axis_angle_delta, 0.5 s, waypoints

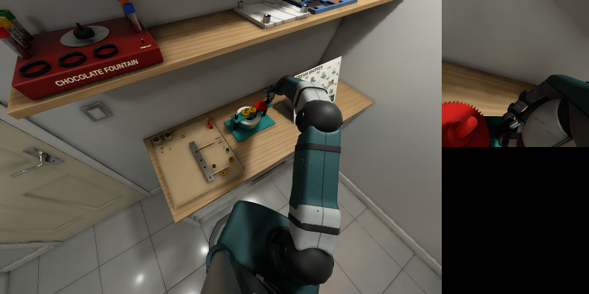R 769 264 157, 4 3 -100, 95 30 5, 9, tips 15 35 124, 25 61 126, 7 56 125. Base. Head 27 59. Camera 0 204 780, 46 24 -86, 46 -89 0

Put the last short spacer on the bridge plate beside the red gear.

position: 0.1 -0.1 -0.7; gripper: 0.0; thumb: 0.3 1.5 -0.5; index: -0.4 -1.4 -0.5; middle: 0.0 -0.1 0.0
base: 0.0 0.0 0.0
